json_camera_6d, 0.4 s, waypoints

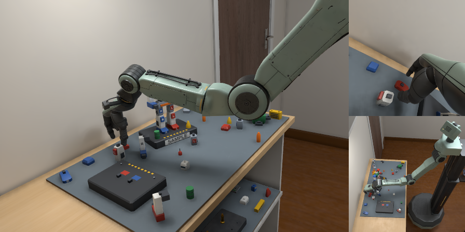R -201 77 1004, 7 92 38, -66 -24 71, 35, tips 20 18 149, 19 94 150, 8 52 90, -13 49 80. Base. Camera 476, -8 -93 -36
{"arm": {"position": [-0.201, 0.077, 1.004], "rotation": [-0.750, 0.298, -0.590, -0.658, -0.244, 0.712], "gripper": 0.035, "thumb": [0.020, 0.018, 0.149], "index": [0.019, 0.094, 0.150], "middle": [0.008, 0.052, 0.090], "ring": [-0.013, 0.049, 0.080]}, "base": [0.000, 0.000, 0.000]}

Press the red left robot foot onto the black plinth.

{"arm": {"position": [-0.203, 0.079, 1.006], "rotation": [-0.750, 0.297, -0.591, -0.659, -0.253, 0.709], "gripper": 0.035, "thumb": [0.020, 0.019, 0.149], "index": [0.020, 0.094, 0.149], "middle": [0.008, 0.052, 0.090], "ring": [-0.014, 0.049, 0.080]}, "base": [0.000, 0.000, 0.000]}
